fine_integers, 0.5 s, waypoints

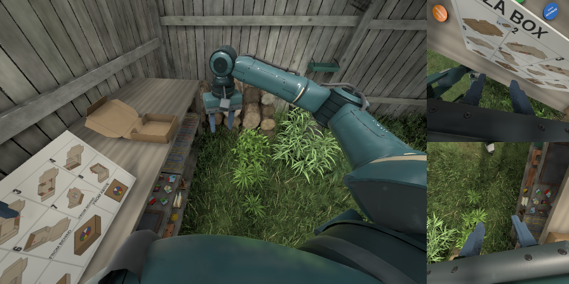R 481 -224 1082, 0 -1 -100, 16 99 -1, 50. L 360 312 1085, 0 0 -100, 97 -25 1, 45. Base. Camera 105 -32 1407, 67 -29 -69, -39 -92 0
48097,-22353,108214,2494,31309,-149,5037,36002,31167,108492,24739,19265,20,4474,0,0,0

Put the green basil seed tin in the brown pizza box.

48126,-22413,108180,2495,31317,-144,5037,36031,31107,108505,24743,19268,25,4474,-974,2102,-331
